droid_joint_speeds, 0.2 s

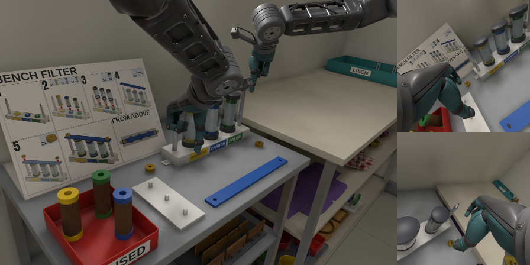R joints -26 23 -49 115 -40 -97 115, 190 -160 222, 1 -1 -100, 50 -87 1, 44, tips 15 4 124, 15 83 118, 6 44 74, -10 40 66. L joints -20 50 -69 110 -49 -53 99, 130 178 153, 0 -1 -100, -99 11 0, 42, tips 15 -4 124, 16 -78 108, 6 -44 74, -10 -40 66. Torso joints 713. Base. Camera -325 630 487, 61 -66 -44, -70 -71 9

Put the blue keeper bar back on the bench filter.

[-0.28, 0.49, -0.36, 0.12, -0.27, 0.38, 0.06, 0.64, 0.004, 0.045, -0.051, 0.002, -0.011, -0.017, 0.000, 0.000, 0.000, 0.000, 0.000, 0.000, -0.11, -0.52, -0.09, -0.82, -0.50, 0.03, 0.55, 0.64, 0.003, -0.047, -0.056, 0.002, 0.005, -0.005, 0.000, 0.000, 0.000, 0.000, 0.000, 0.000, 0.003, 0.000, 0.000, 0.00]
